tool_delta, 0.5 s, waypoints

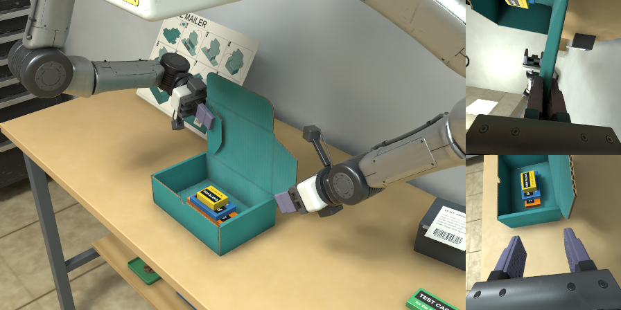R 118 622 845, -50 64 59, 76 0 65, 56. L -47 593 1097, 58 34 -74, 79 0 62, 7. Base. Camera 773, 0 53 85, 100 0 0

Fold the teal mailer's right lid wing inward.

R526589510500539500500 L500500500500501500498 B500500501
